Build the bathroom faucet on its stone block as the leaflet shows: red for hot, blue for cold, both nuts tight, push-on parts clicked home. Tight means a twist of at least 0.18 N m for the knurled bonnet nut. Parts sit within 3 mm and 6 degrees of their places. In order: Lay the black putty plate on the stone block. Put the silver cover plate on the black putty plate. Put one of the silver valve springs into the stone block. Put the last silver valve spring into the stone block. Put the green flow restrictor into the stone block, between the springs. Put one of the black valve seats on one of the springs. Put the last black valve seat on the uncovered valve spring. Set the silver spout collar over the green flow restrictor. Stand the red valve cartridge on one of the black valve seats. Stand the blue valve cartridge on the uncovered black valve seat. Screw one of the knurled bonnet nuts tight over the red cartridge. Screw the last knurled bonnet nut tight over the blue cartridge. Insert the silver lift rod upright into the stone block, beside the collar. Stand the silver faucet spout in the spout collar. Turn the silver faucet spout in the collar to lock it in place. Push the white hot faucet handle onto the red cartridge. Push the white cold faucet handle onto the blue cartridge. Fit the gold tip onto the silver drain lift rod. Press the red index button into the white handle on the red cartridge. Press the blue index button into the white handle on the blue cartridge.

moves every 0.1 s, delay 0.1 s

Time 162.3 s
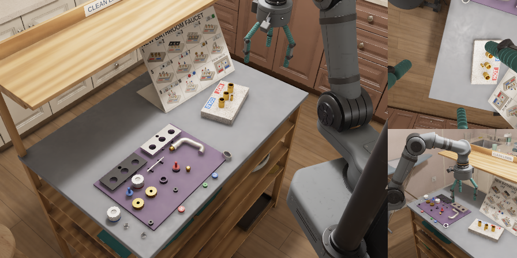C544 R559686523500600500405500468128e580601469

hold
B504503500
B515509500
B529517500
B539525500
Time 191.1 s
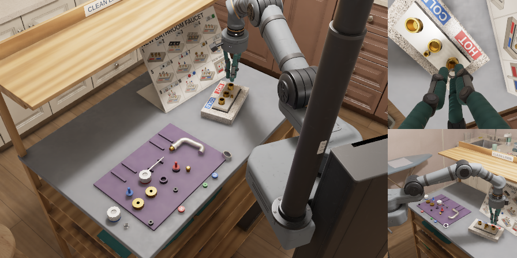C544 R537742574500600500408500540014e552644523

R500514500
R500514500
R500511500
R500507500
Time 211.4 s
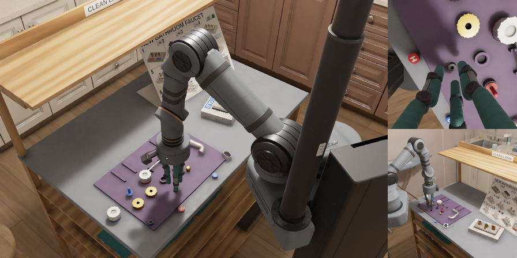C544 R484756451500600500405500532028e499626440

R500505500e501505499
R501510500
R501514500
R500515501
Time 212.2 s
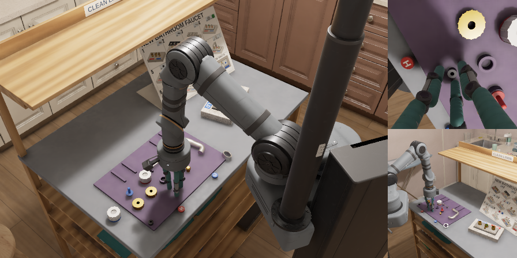C544 R484764451500600500405500532027e497633442

R500501500
hold
hold
R500492500
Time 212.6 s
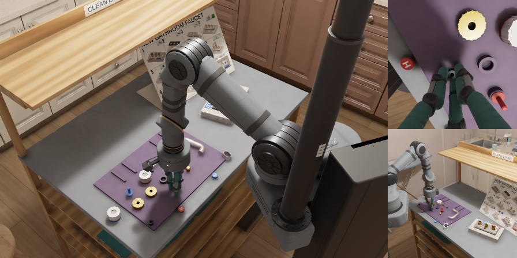C544 R484764451500600500405500532014e497633442

R501482502
R506472513
R512468526
R518470542
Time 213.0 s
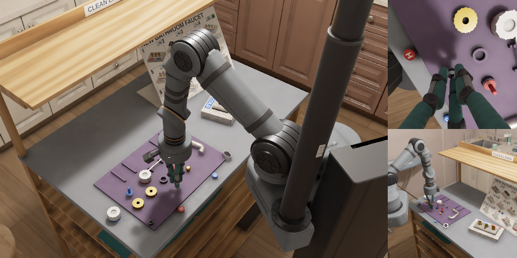C544 R487753456499600501405499532014e503624444

R522475553
R524481558
R525485559
R526488559
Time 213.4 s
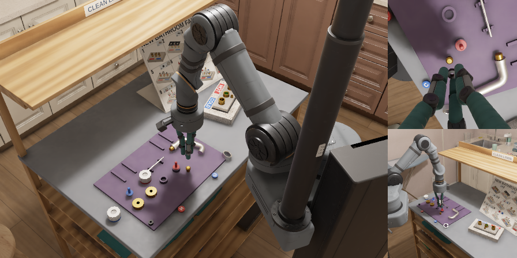C544 R495745477500600500405500532014e511619455

R526490560
R525492561
R525494560
R525495560
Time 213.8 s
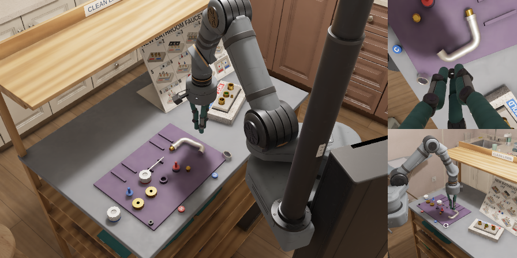C544 R507741503500600500405500532014e521618471

R526495560
R526496561
R525498560
R525499560
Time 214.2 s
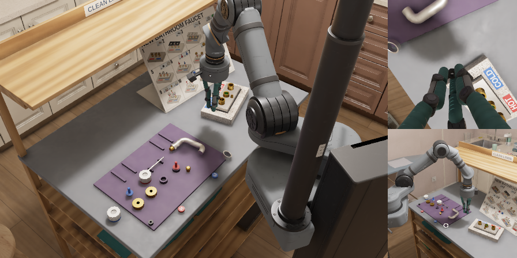C544 R518739529501600499405501532014e529622488

R525499560
R526500561501500501500
R525502560
R523504555
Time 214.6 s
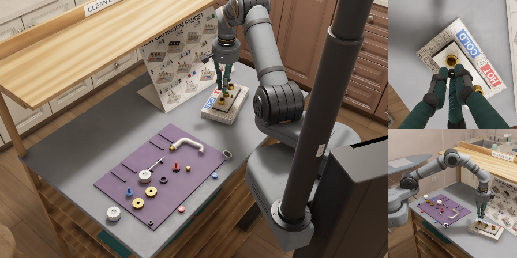C544 R529739555501600499405501532014e539632505

R519505547
R513506533
R507506521
R503504510
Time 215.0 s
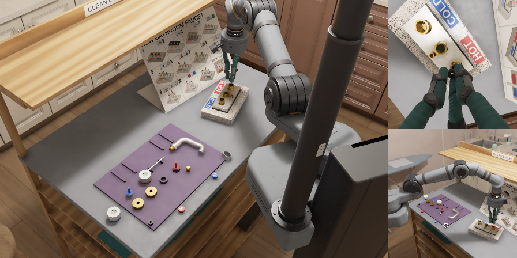C544 R537741572500600499405500532014e548645519

hold
hold
hold
R500506500
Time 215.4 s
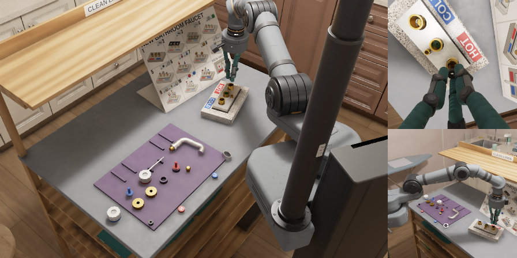C544 R537742574500600500405500532014e549647520

R500512500
R500515501
R500514501
R500510500
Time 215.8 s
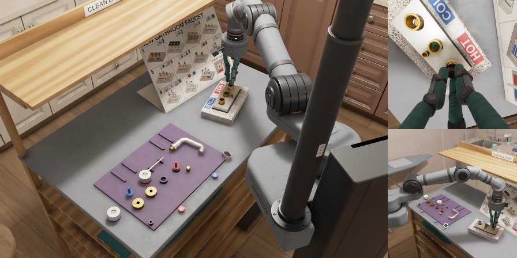C544 R537747574500600500405500532014e549650521

R499507500
R499504500
hold
hold
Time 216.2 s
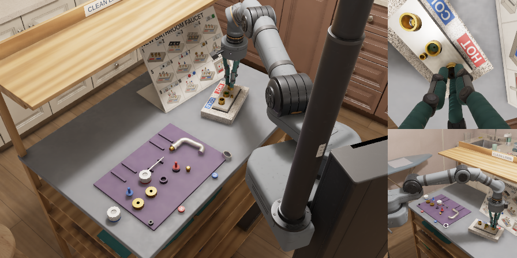C544 R537749574500600500405500532014e548652521

R500500500500500500510
R500500500500500500508
hold
hold
R501500499
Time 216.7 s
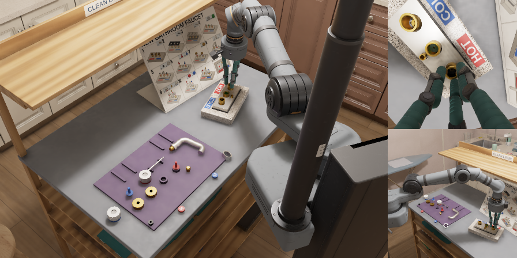C544 R537749574500600500405500532022e548652521

R499494497
R496488491e494487491
R489487476
R481491459500500500506
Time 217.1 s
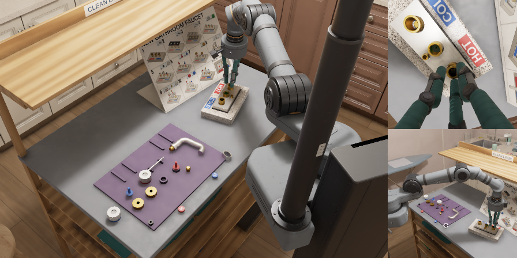C544 R536746571500600500405500533022e546646517

R475494447
R474496442
R473498440
R473499439
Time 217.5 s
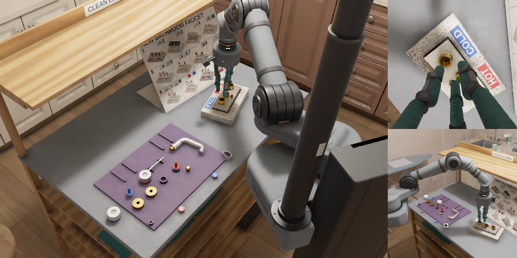C544 R527744552499600501405499532028e538635505

R473500439
R473500439
R473501439
R473502439
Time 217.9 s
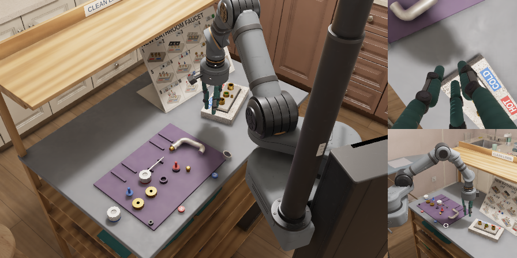C544 R515744526499600501405499532028e528625488

R473502439
R473503440e479494459
R473503440
R473503439
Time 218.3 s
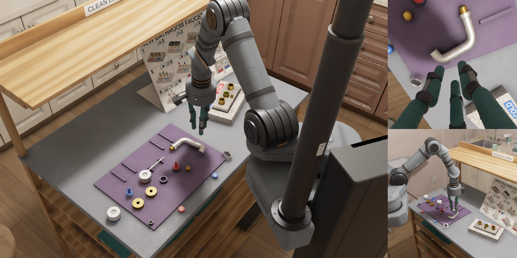C544 R503745499499600501405499532028e519621471

R473504440
R472505441
R472505440
R473505439499500499500
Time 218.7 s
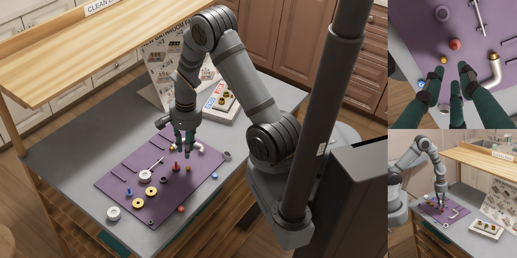C544 R491746473499600501405499532028e509620453

R473506440
R473507441
R473508441e478505460
R473509441e476506462
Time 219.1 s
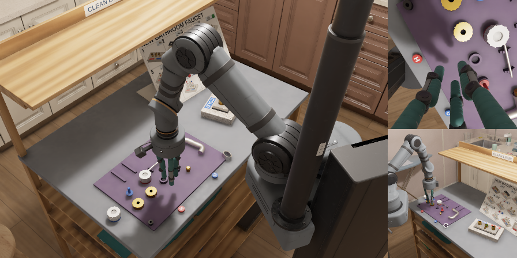C544 R478749444501600500405500532028e497622430

R476511447e479509465
R479512455e483511470
R486511469e486510481
R491510482e490508490
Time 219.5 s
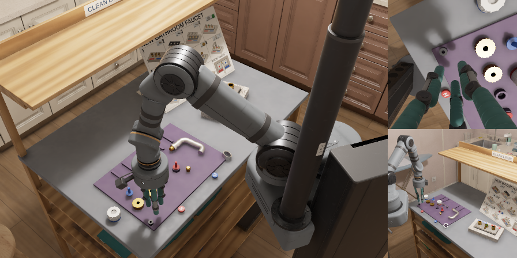C544 R469753424501600501405501532028e491625418

R496507493e495505497
R499503499e498502501
hold
hold
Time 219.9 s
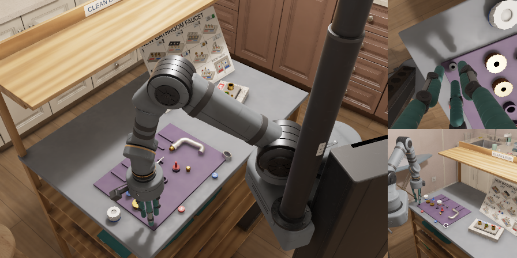C544 R467756419500600500405500533028e488628415

R500504501
R499510501
R499514500
R499515500
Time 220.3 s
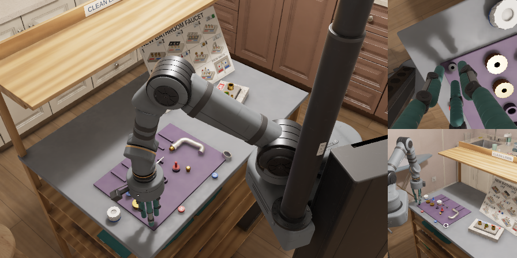C544 R467758419500600500405500532028e487629416

R500512500
R500508500500500501472
R500504500
R500502500
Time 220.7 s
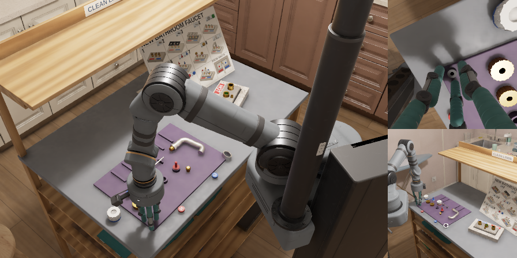C544 R466764419500600500405500532028e485634416

hold
hold
hold
R500492500
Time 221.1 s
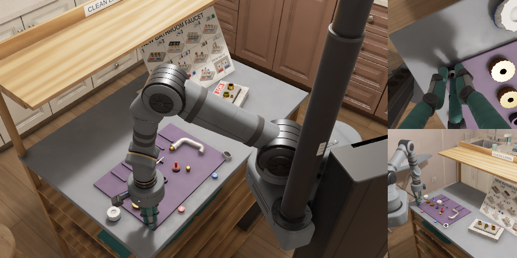C544 R466764419500600500405500533014e484634416

R501483502
R506473512
R512469525
R518471540500500499500
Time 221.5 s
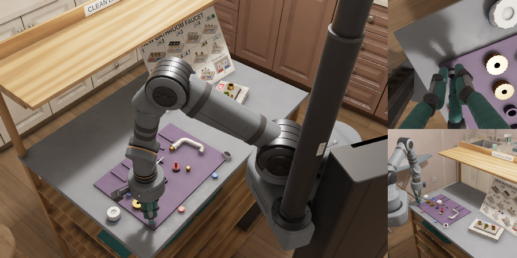C544 R468756423499600500405499532014e490625420

R523476551
R526482556
R526486557
R527488558
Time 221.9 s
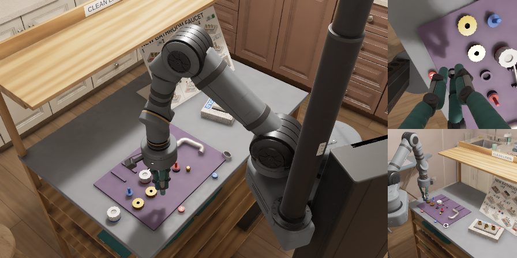C544 R476747441499600500405500532014e497618433

R527490558
R527492558
R526493558
R526494558
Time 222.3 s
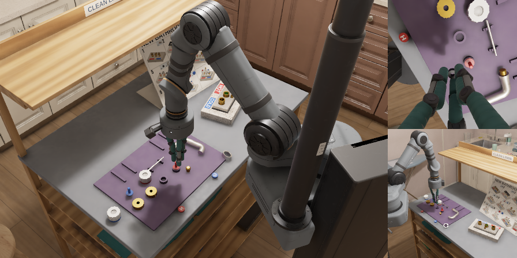C544 R488742466500600500405500532014e506614451

R526495558
R527496558
R527497558
R526498558
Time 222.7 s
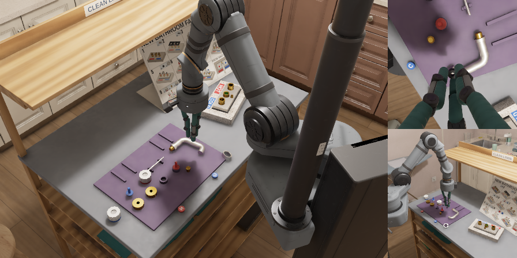C544 R500740492500600500405500532014e516614469

R526498558
R526499558
R527500558
R527501559
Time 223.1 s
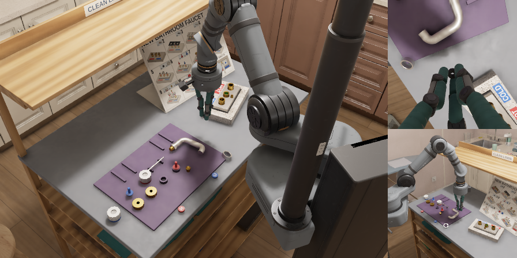C544 R511739517500600500405501532014e526617485

R526502557501500501500
R523503552
R519504544
R514506531
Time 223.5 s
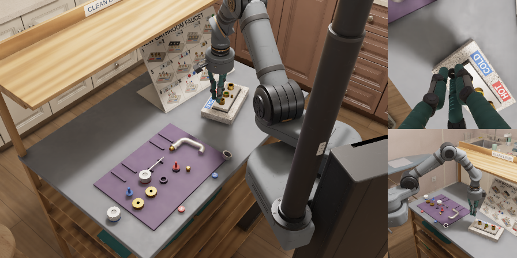C544 R523740541500600499405500532014e536625501

R509507519
R503504509
hold
hold
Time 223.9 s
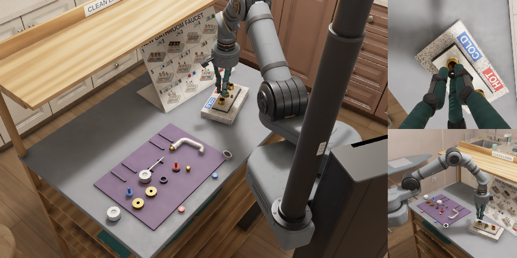C544 R527742551500600500405500532014e540630507

hold
R500506500
R500512500
R500515500
